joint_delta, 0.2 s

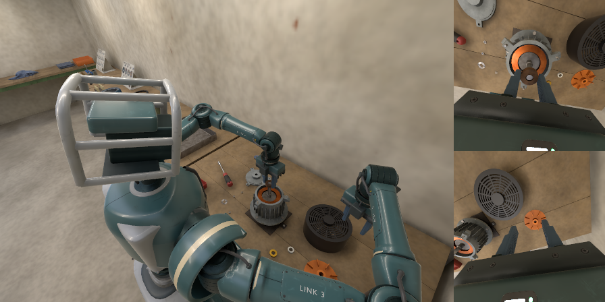R joints 89 63 -81 93 -89 98 -140, 476 -361 253, 0 1 -100, -16 -99 -1, 50. L joints 101 7 -102 85 -78 80 -103, 446 -40 222, 1 -1 -100, 1 -100 1, 34. Torso joints 442. Base. Camera -29 -423 869, 46 64 -61, 76 -64 -10

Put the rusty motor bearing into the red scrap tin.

R500500500501500499501500 L531523509525526516500466 B500500500
